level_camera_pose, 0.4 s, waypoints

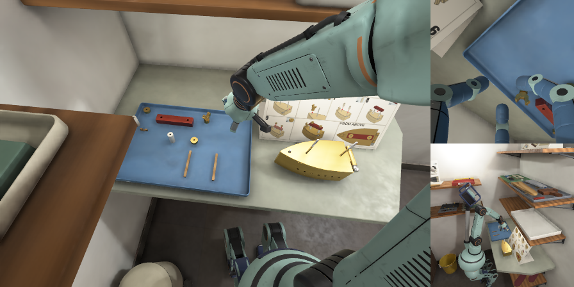R 69 480 394, -4 92 40, -97 6 -23, 40, tips 0 -28 147, 25 14 147, -24 14 146. Base. Head -7 59. Camera 597, 0 86 52, 100 0 0
R517620348496592540403506477040t500500500i500500500m500500500 B500500500 E500500

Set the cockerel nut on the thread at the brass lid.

R502625358494595529427516433040t500499500
